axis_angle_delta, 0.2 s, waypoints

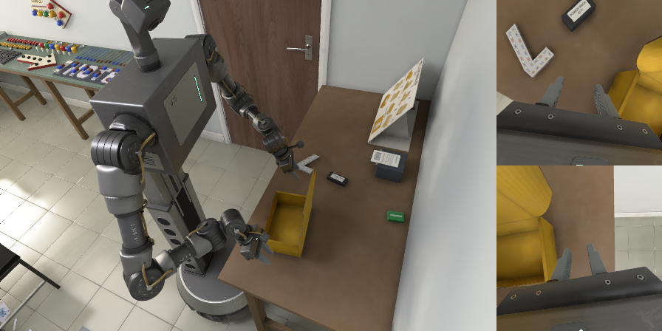R 403 -203 904, 50 -1 -87, 6 -100 5, 30. L 417 223 881, 41 9 -91, 23 -97 1, 57. Base. Camera 619 -680 1944, -29 62 -73, 95 30 -13

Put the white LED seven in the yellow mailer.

right position: 0.1 -0.1 -0.1; rotation: 0.51 0.59 -0.63 0.1
left position: 0.1 4.1 -1.0; rotation: 0.00 0.00 1.00 10.5
base: 0.0 0.0 0.0
